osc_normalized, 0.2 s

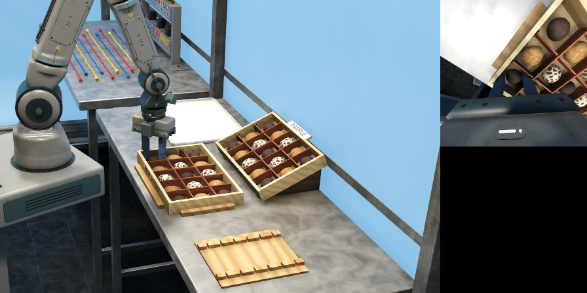R 336 -115 889, 1 0 -100, 42 -91 0, 37. Base. Camera -678 -1529 1706, 61 68 -41, 76 -65 4

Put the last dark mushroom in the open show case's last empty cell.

[-0.002, -0.006, 0.156, 0.000, 0.000, 0.000, 0.33, 0.000, 0.000, 0.000]
